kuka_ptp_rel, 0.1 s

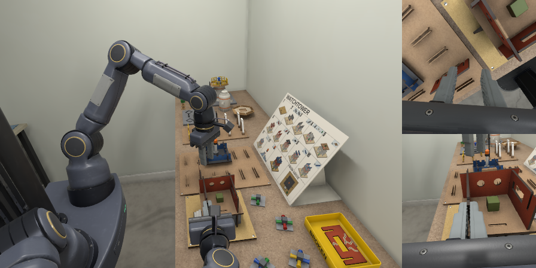R joints 60 66 63 105 4 43 75, 455 -86 121, 7 98 -20, 100 -7 1, 3. L joints -5 36 22 89 -33 69 -6, 489 92 160, 0 0 -100, -71 -70 0, 33. Torso joints 537. Base. Camera 391 -558 627, 11 87 -49, 98 -16 -7

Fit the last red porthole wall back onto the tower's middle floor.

R: PTP_REL {A1 0.01, A2 0.06, A3 -0.04, A4 -0.03, A5 -0.03, A6 0.01, A7 -0.04}
R: GRIP(0.3)
L: PTP_REL {A1 3.20, A2 -0.54, A3 2.33, A4 1.38, A5 -1.31, A6 -0.21, A7 -7.60}
